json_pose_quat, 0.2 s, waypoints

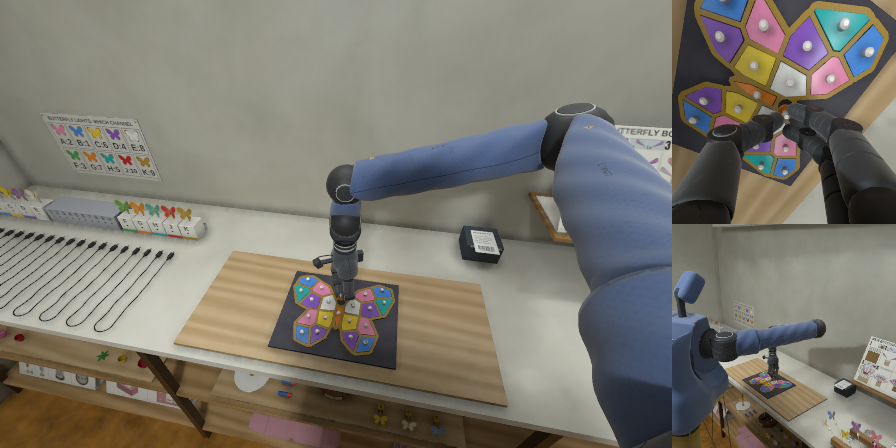R 681 -220 72, 0 0 -100, 100 -7 0, 1, tips 0 -12 177, 15 14 179, -15 9 177. Head -17 38. Camera 140 -30 783, 75 -23 -62, -29 -96 0
{"arm": {"position": [0.681, -0.220, 0.072], "rotation": [0.000, 0.731, 0.682, -0.001], "gripper": 0.001, "thumb": [0.000, -0.012, 0.177], "index": [0.015, 0.014, 0.179], "middle": [-0.015, 0.009, 0.177]}, "head": [-0.298, 0.668]}

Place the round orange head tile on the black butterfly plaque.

{"arm": {"position": [0.680, -0.218, 0.061], "rotation": [0.000, 0.731, 0.682, 0.001], "gripper": 0.000, "thumb": [0.000, -0.008, 0.175], "index": [0.015, 0.010, 0.177]}}
